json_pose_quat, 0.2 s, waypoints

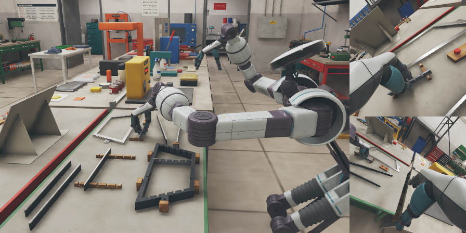R 582 -444 1196, 0 0 -100, 100 0 0, 119, tips 21 -14 152, 30 130 154, 6 130 155. L 901 -2 912, 0 0 -100, -100 -9 0, 2, tips 22 -45 154, 34 -67 156, 9 -67 155. Base. Camera 468 1476 1489, 16 -94 -31, -99 -17 0
{"right": {"position": [0.582, -0.444, 1.196], "rotation": [0.000, 0.707, 0.707, 0.000], "gripper": 0.119, "thumb": [0.021, -0.014, 0.152], "index": [0.030, 0.130, 0.154], "middle": [0.006, 0.130, 0.155]}, "left": {"position": [0.901, -0.002, 0.912], "rotation": [0.000, -0.740, 0.673, 0.002], "gripper": 0.002, "thumb": [0.022, -0.045, 0.154], "index": [0.034, -0.067, 0.156], "middle": [0.009, -0.067, 0.155]}, "base": [0.000, 0.000, 0.000]}

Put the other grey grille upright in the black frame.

{"right": {"position": [0.582, -0.445, 1.196]}, "left": {"position": [0.901, -0.002, 0.915], "gripper": 0.000, "thumb": [0.023, -0.058, 0.149], "index": [0.032, -0.059, 0.152], "middle": [0.008, -0.063, 0.152]}}
